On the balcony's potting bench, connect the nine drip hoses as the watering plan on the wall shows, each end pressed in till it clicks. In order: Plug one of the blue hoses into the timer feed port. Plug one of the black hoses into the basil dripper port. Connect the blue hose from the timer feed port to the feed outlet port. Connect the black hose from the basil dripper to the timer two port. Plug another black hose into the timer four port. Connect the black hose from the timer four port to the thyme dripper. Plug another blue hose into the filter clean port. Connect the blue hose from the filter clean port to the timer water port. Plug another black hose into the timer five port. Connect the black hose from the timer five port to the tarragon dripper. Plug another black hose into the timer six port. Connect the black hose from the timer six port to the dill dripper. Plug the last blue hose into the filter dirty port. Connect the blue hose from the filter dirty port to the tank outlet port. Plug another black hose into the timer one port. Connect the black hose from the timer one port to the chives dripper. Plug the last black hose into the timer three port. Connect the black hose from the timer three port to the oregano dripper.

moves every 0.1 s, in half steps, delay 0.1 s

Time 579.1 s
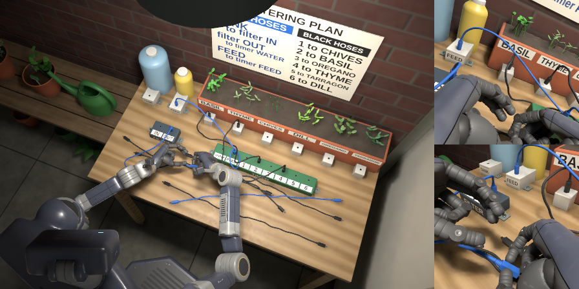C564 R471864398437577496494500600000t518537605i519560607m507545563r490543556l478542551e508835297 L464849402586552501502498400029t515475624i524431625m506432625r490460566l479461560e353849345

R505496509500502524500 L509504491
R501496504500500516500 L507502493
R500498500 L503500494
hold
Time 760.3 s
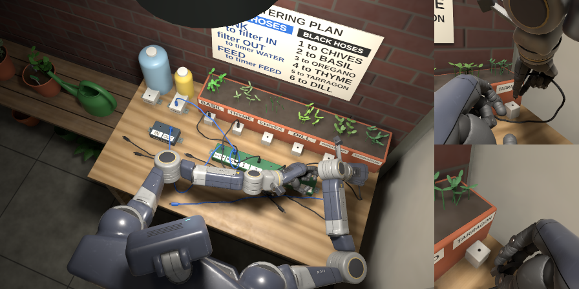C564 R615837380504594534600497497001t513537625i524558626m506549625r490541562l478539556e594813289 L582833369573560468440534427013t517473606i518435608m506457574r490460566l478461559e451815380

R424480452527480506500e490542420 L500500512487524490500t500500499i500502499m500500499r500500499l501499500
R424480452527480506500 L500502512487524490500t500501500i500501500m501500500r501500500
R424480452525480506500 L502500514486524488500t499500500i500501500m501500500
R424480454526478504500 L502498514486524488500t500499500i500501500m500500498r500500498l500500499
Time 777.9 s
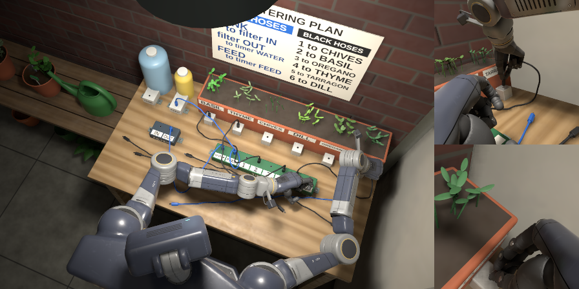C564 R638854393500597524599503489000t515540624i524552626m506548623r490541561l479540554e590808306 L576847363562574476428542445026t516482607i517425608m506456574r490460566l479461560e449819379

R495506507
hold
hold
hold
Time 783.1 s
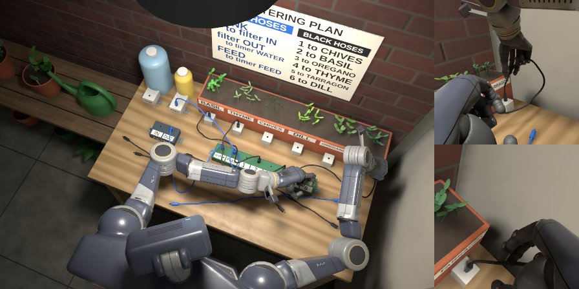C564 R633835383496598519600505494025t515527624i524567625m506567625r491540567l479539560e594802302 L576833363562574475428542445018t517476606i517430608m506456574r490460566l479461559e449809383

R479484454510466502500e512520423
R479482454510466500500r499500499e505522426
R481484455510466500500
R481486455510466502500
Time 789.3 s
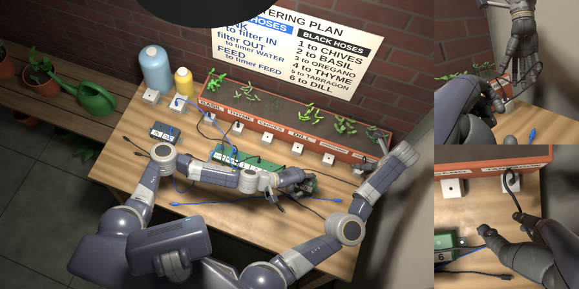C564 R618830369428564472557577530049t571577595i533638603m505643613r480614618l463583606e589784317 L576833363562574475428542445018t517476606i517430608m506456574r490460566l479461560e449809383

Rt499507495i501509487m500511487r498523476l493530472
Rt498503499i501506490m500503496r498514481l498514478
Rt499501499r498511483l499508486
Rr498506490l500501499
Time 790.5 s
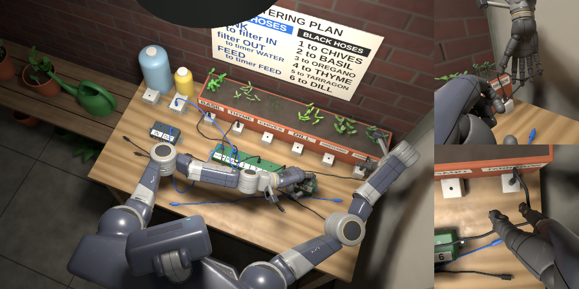C564 R618830369428564472557577530050t569588586i534647592m506657598r476649590l450623582e589784317 L576833363562574475428542445018t517476606i517430608m506456574r490460566l479461560e449809383

R493478495m499500500r500501500
R489456494
R485440492i501500500r500500501
R483436491i500499503
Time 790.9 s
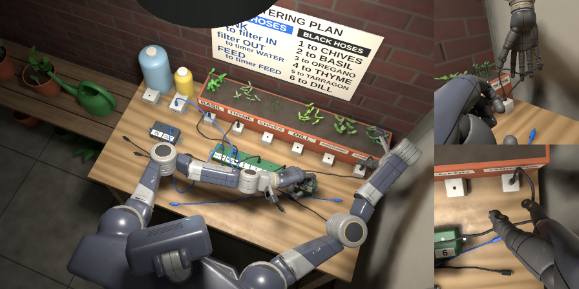C564 R617824369429564472557576530051t569588586i534649586m506657597r477649592l450623583e589783315 L576833363562574475428542445018t517476606i517430608m506456574r490460566l479461560e449809383

R485440494i500498504l500501500
R487448494i500498504r500501499l500501499
R491466495i500499503
Ri500499503
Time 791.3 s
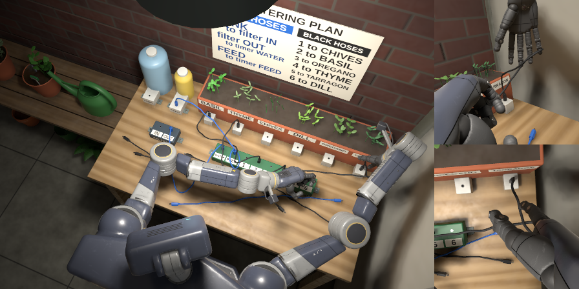C564 R615812368429564472557576530050t569588586i535647590m505657597r477647594l451623583e590777314 L576833363562574475428542445018t517476606i517430608m506456574r490460566l479461560e449809383

Rr500502497
R496498497l500501498
hold
Rr499502497
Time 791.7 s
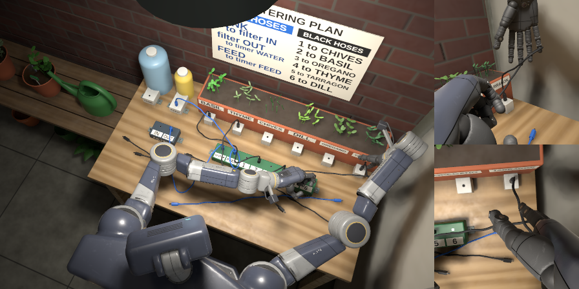C564 R615812368428564472556577530049t569588586i535646593m505657597r478647594l451623583e589777314 L576833363562574475428542445018t517476606i517430608m506456574r490460566l479461560e449809383

R494498497r499502497l499502496 L496496499500498500500
R489494506507506497500 L482480497498492502500
R479490517515510492500r499502497l498502495e524518459 L464458497493486505500
R470486524520514489500l498502495 L446446496489480506500
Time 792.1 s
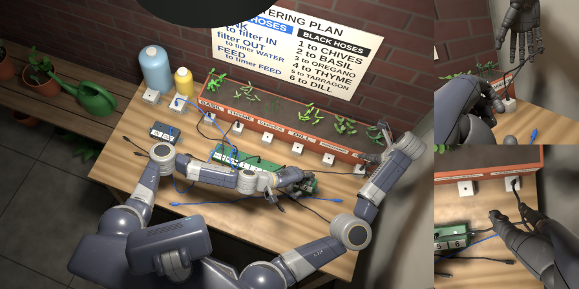C564 R613811370429567478559574532049t569588586i535646593m505657597r477648593l451623583e592779310 L572829363562575477431539440018t517476606i517430608m506456574r490460566l479461560e448808384

R465484529524516489500l498502495 L434446494484474510500
R465482531526516490500l498502494 L430456497484472510500e478482511
R465484531524516489500l499503494 L430472497484472510500e480484509
R469482530524516489500r501500500l499503493 L430486497484470512500
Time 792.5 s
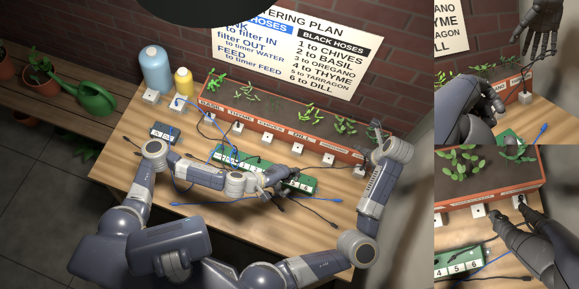C564 R607808377433574497568564537049t569588586i535646593m505657597r476649591l450624581e596784302 L560820362562576481441529425018t517476606i517430608m506456574r490460566l479461560e443806386

R474476524524514491500l499503494 L430494497484470512500
R485466506515508494500r501499501l499502494 L430498495484472512500
R500458488507504497500l499502494 L430500495484472512500e490496502
R509454481r502500501l499502495 L430498497484470512500e493492503
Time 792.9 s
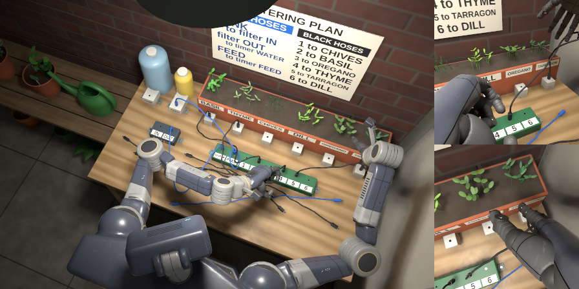C564 R603801381437577513575554539049t569588586i535646593m505657597r476647593l450626578e598786297 L543819362559579485460513409018t517476606i517430608m506456574r490460566l479461560e439806386

R511454479l499502495 L432498498484470510500e493494503
R513454480l498501495 L442500497489476508500
R514454478r504504496l496501494 L454500495491482509500
R509462481r505506493l494502493 L471498493493490505500
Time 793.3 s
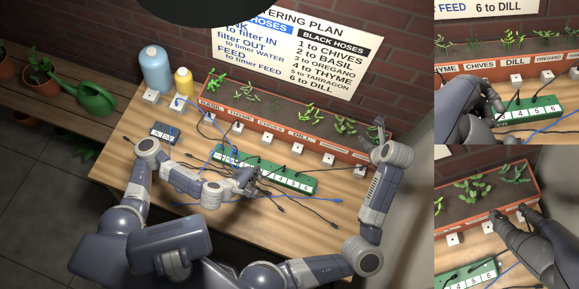C564 R605795378435575513572557539049t569588586i535646593m505657597r473644598l454626580e598783296 L531819362557581488476502403018t517476606i517430608m506456574r490460566l479461560e438805387

Rr507507491l493502491
R504478486r508508490l491502490
Rr509508489l491502490
Rr509509488l490502490
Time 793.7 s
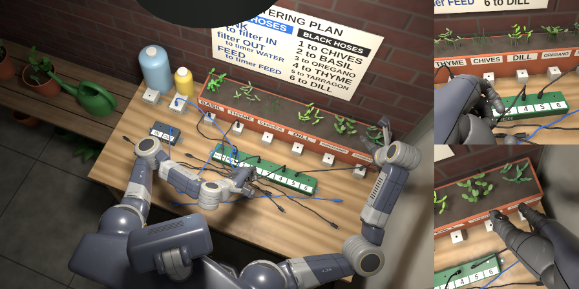C564 R606793377432572513570559541049t569588586i535646593m505657597r473643599l455626580e598782296 L529819362556582488479500402018t517476606i517430608m506456574r490460566l479461560e438806387

Rr510510487l489501490
Rr510510486l489501491
Rr511510486l489501491 L495500493
Rr511509486l489501491
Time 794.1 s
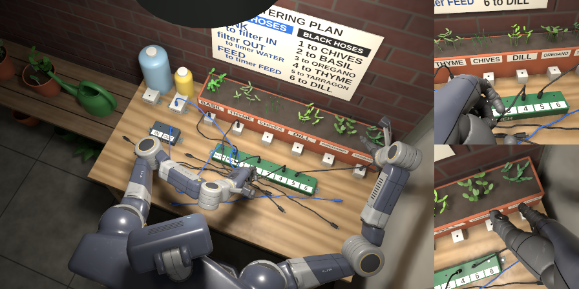C564 R605793377431571513569560541049t569588586i535646593m505657597r474646596l453626580e598782296 L529819362556582488479500402018t517476606i517430608m506456574r490460566l479461560e439806387

Rr512509486l488501491
Rr512509486l488500490
Rr513509485l488500490
R503488496r513509485l488500491
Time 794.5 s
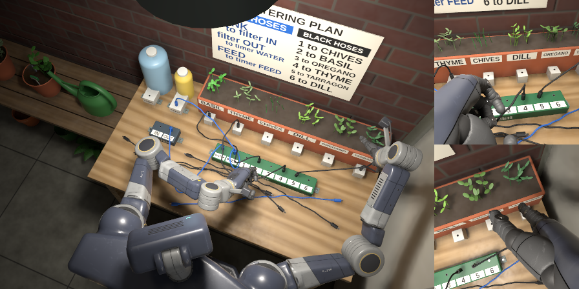C564 R605793377431571512569560541049t569588586i535646593m505657597r474647595l452626579e598782296 L529820361556582488479500402018t517476606i517430608m506456574r490460566l479461560e439806387

R495514507r514508485l487499493e499496504
R488534514r514507486l487498496e499510504
R483546520e498518510
R485544522r515503493l490497501
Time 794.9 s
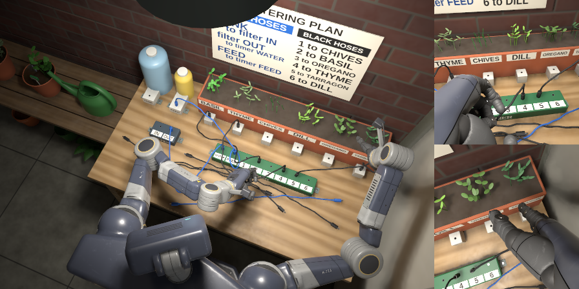C564 R604799379434574513572557540049t569588586i535646593m505657597r475652586l449627574e598785296 L529819360556582488478500402018t517476606i517430608m506456574r490460566l479461560e439805387

R490526515r514502497l491496503
Rr513501500l492496504
Rr512500502l493495504
Rr510499504l495495505
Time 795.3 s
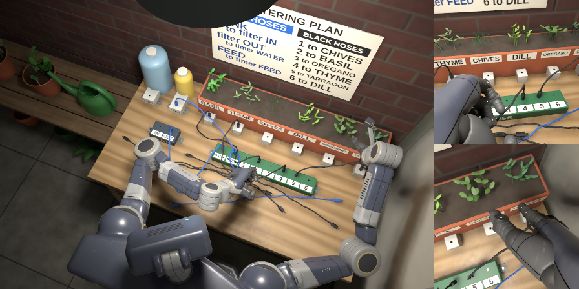C564 R603804382437576513574555539049t569588586i535646593m505657597r479653584l446627576e598787297 L529820361556582488479500402018t517476606i517430608m506456574r490460566l479461560e438806387

Rr510498504l495495505
Rr509498504l496495504
R500498500r508498503l496496504
R500496500r507499502l496497502
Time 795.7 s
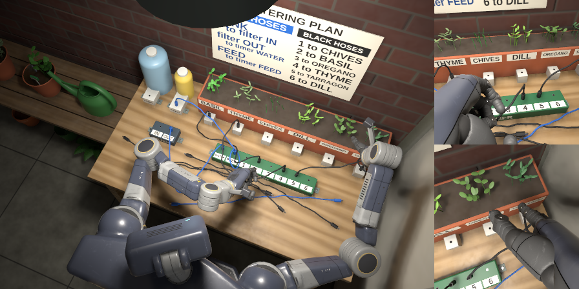C564 R603804382437577513575554538049t569588586i535646593m505657597r481650591l447623581e598787297 L529819361556582488479500402018t517476606i517430608m506456574r490460566l479461560e438806387

Rr506499502l497498502
Rr505500501
Rl498499501
R496498497r503500500
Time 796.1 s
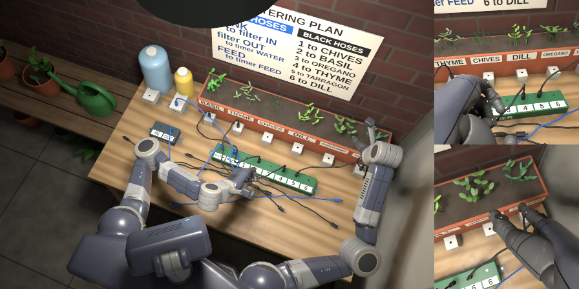C564 R603804382437577513575554539049t569588586i535646593m505657597r481648594l448622584e598787297 L529819361556582488479500402018t517476606i517430608m506456574r490460566l479461560e438806387

Rl499500499
Rr501501498
Rl500501499
Rr500502496l500501499
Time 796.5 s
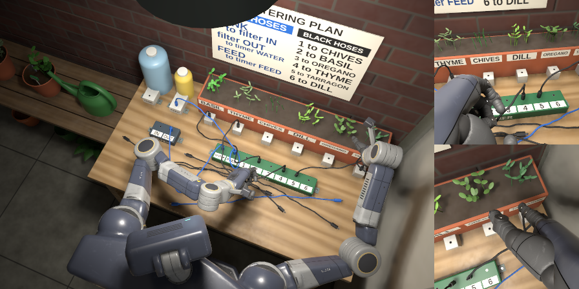C564 R603804382437577513575554538049t569588586i535646593m505657597r481646597l448622583e598787297 L529819361556582488479500402018t517476606i517430608m506456574r490460566l479461560e438806387

Rr499503495l501501499
Rr498503494
Rr499504494l500501498
Rr499503494l500502497
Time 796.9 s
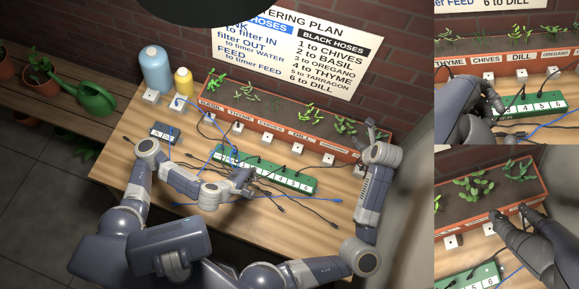C564 R603804382437577513575554538049t569588586i535646593m505657597r479647595l450622584e598787297 L529819361556582488479500402018t517476606i517430608m506456574r490460566l479461560e438806387

Rr499503494l500503496
Rr499503493
R496500497498498500500r499504492l500503495
R500510490494492501500r500504491
R502520484488484502500r500504491l500501498
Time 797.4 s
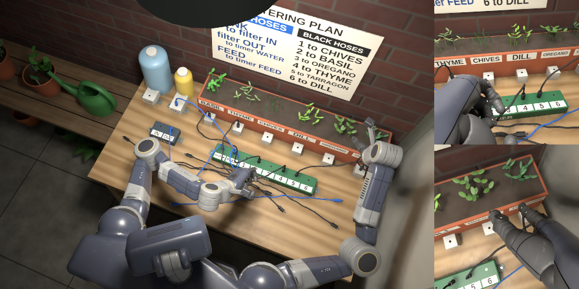C564 R603804381437577511574555539049t569588586i535646593m505657597r477649592l451624582e598787297 L529819361556582488479500402018t517476606i517430608m506456574r490460566l479461560e438806387

R505526481483480504500l499500499
R505528479483480504500r500502497
R505530479483478504500r501499502
R505530479483478504500r501499504l499502496
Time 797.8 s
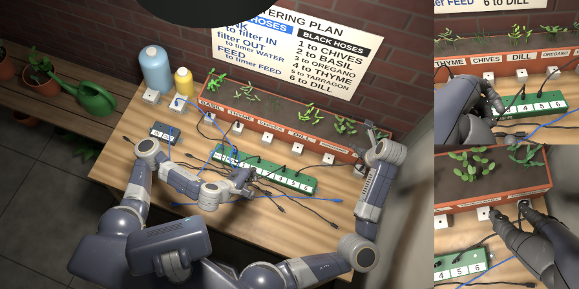C564 R605811377435575493566562542049t569588586i535646593m505657597r476652585l451622584e597787300 L529819361556582488479500402018t517476606i517430608m506456574r490460566l479461560e438806387

R505528479483478504500r501498504
R506530477481478503500r500497505l500502497
R503534478481480503500r500497505
R503540480484480502500
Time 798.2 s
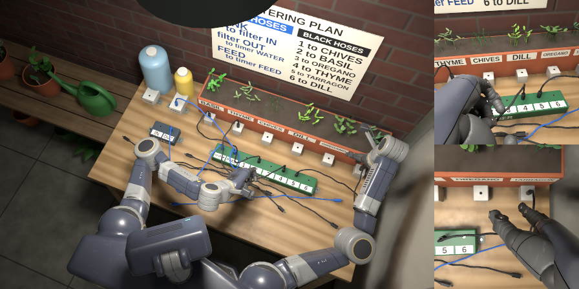C564 R607818371435571471557570544049t569588586i535646593m505657597r477649591l451622584e595786305 L529819361556582488479500402018t517476606i517430608m506456574r490460566l479461560e438806387

R504552484486482502500
R502562490488484502500l499502497
R501564496490488500500
R500564500492490501500e484514524
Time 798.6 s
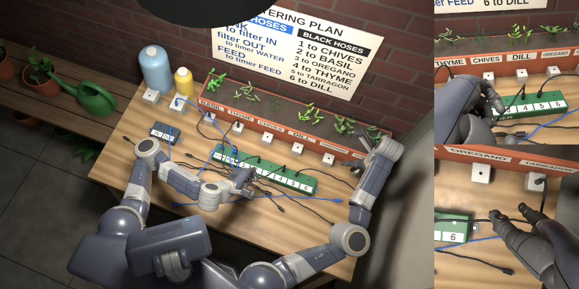C564 R608830368439565456550576543049t569588586i535646593m505657597r477648593l451622584e592789310 L529819361556582488479500402018t517476606i517430608m506456574r490460566l479461560e438806387

R500562500494492501500
R500560500496494499500
R498556500496494499500
R498544500496494499500
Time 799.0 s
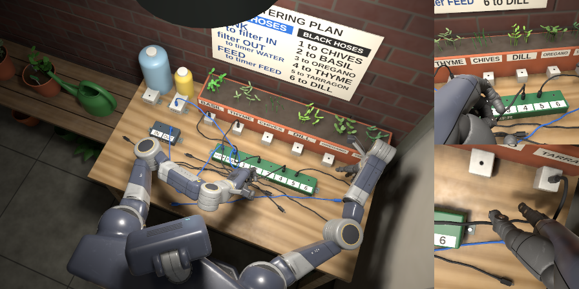C564 R609844368441563449547578542049t569588586i535646593m505657597r477648593l451623583e589793314 L529819361556582488479500402018t517476606i517430608m506456574r490460566l479461560e438806387

R496522499
R496506497
hold
hold
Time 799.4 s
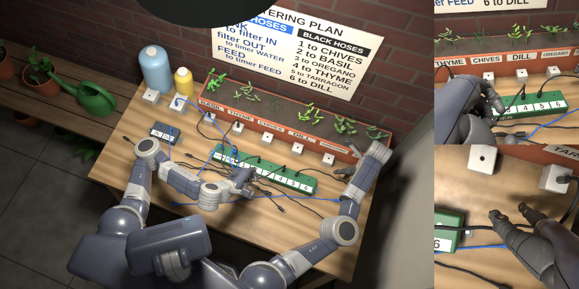C564 R609849368442562447546579542049t569588586i535646593m505657597r477648593l451623583e588795317 L529819361556582488479500402018t517476606i517430608m506456574r490460566l479461560e438806387

hold
R496472499
R494446501
R492434501500500500500
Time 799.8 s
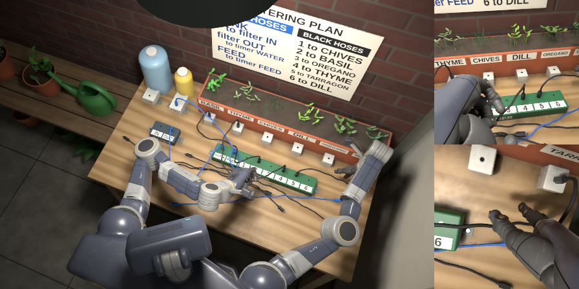C564 R609845368442562447546579542049t569588586i535646593m505657597r477648593l451623583e588794317 L529819361556582488479500402018t517476606i517430608m506456574r490460566l479461560e438806387

R492434499
R492434499
R494436497
R494442497
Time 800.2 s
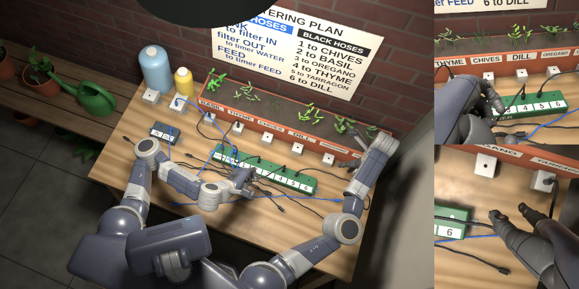C564 R608831369442562447546579542049t569588586i535646593m505657597r477648593l451623583e588788317 L529819361556582488479500402018t517476606i517430608m506456574r490460566l479461560e438806387

R492450499
R494470499
R496488497
hold
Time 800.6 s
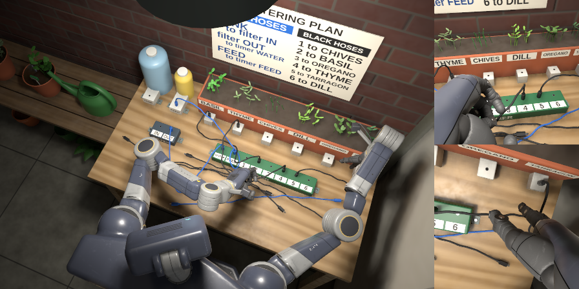C564 R608822369442562447546579542049t569588586i535646593m505657597r477648593l451623583e587782319 L529819361556582488479500402018t517476606i517430608m506456574r490460566l479461560e438806387

hold
hold
hold
R494500497
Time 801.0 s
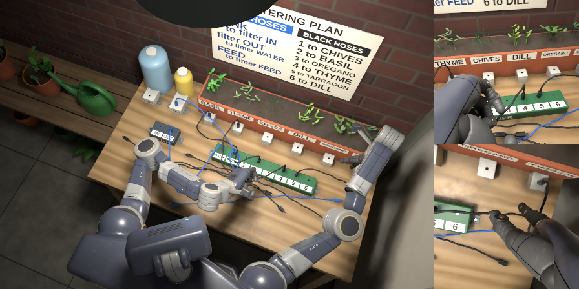C564 R608822369442562447546579542049t569588586i535646593m505657597r477648593l451623583e587782319 L529819361556582488479500402018t517476606i517430608m506456574r490460566l479461560e438806387

hold
hold
hold
hold
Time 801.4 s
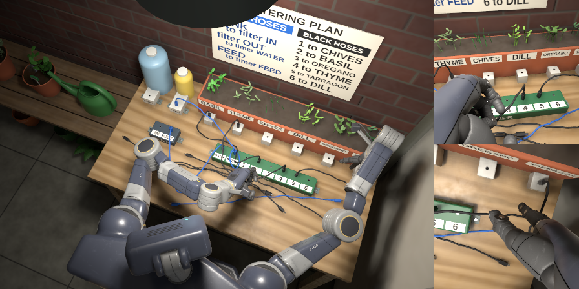C564 R608823369442562447546579542049t569588586i535646593m505657597r477648593l451623583e587782319 L529819361556582488479500402018t517476606i517430608m506456574r490460566l479461560e438806387

Rt501498502i498498503m500499502
Rt505478515i493490512m499482517r500492509l500499500
Rt493444533i486476523m498429527r504455527l505481515
Rt461418536i484467525m500396496r510410513l518440517
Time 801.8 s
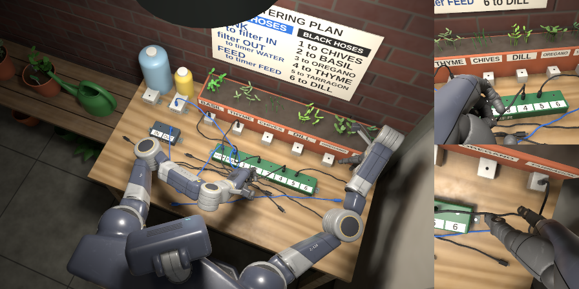C564 R608823369442562447546579542052t573576595i530640601m505646610r477643599l451621585e587782319 L529819361556582488479500402018t517476606i517430608m506456574r490460566l479461560e438806387

Rt445427523i488470519m502412458r512405468l526421486
Rt455451505m504458452r508441447l520441461
Rl513477463
Rt491490497m500499492l504499483
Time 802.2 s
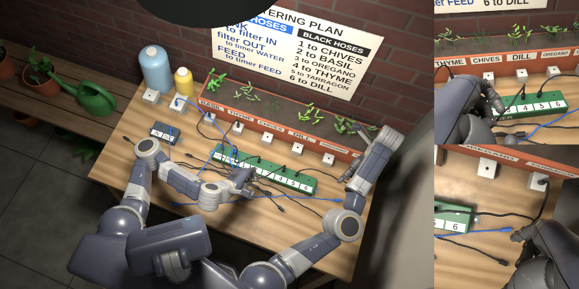C564 R608823369442562447546579542066t521494625i515606624m506544578r490540574l477539571e587782319 L529819361556582488479500402018t517476606i517430608m506456574r490460566l479461560e438806387

Rr500500496l502500494
Rl501500497 Lt500501502i500499502
Lt501506509i500492511m499499510
Rl500500499 Lt501516516i501478516m498487533
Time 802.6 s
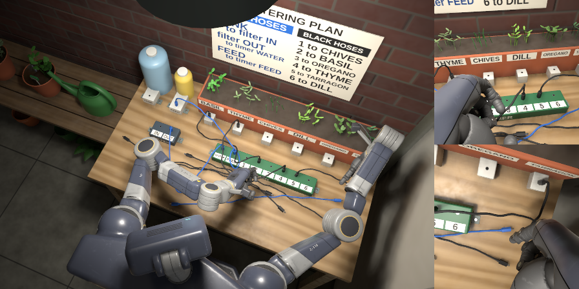C564 R608823369442562447546579542071t515488623i515604624m506543574r490540566l479539560e587782319 L529819361556582488479500402019t517477607i517429609m506457575r490460566l479461560e438806387

Lt497528515i504469512m499459547
Lt498526508i505478505m501446538
Lt499518501i505491501m502457517
Lt500508499i503499501
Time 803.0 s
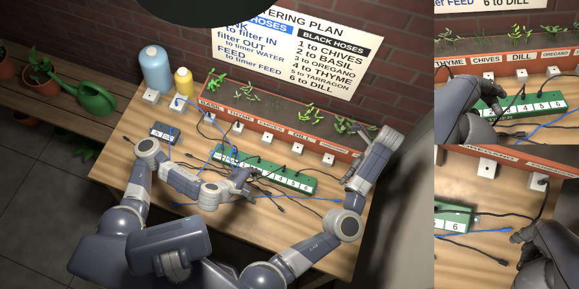C564 R608823369442562447546579542072t515488623i515604624m506543574r490540566l479539560e587782319 L529819361556582488479500402086t516506624i521398625m505412625r490460566l479461560e438806387

Lm500487500
Li501498500
Lt499502500i501497499m500494499
hold
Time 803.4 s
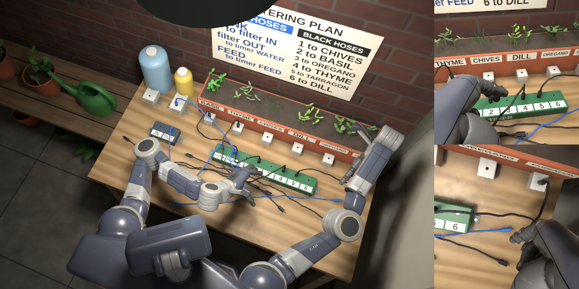C564 R608823369442562447546579542072t515488623i515604624m506543574r490540566l479539560e587782319 L529819361556582488479500402096t515511623i523397625m506394626r490460566l479461560e438806387

R496500497
R499504496502498498500
R499506496505496495500
R501508496505496495500
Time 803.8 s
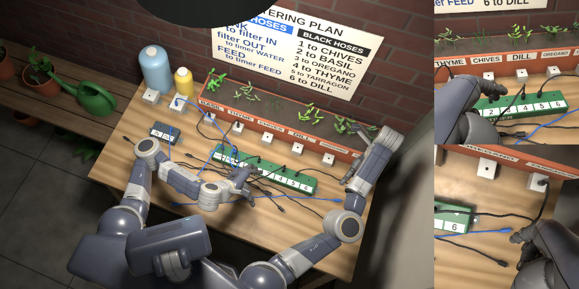C564 R608823369443563447546578543072t515488623i515604624m506543574r490540566l479539560e587783318 L529819361556582488479500402096t515512623i524394624m506393625r490460566l479461560e438806387

R503510496507496493500e511506481
R501512496509494493500e516508474
R499514494511494492500
R499514494513494492500
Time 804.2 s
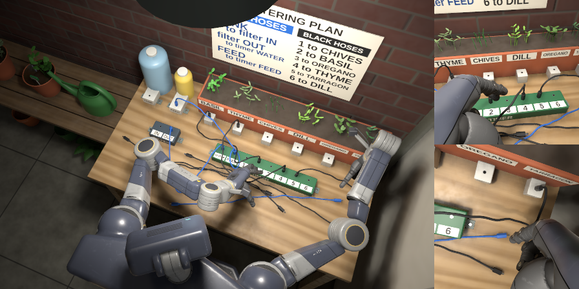C564 R609826368449569448548573549072t515488623i515604624m506543574r490540566l479539560e591785313 L529819361556582488479500402096t515512623i524394624m506393625r490460566l479461560e438806387

R497514493513492492500
R491512493516492490500
R485508492520492491500
R481506491522492491500
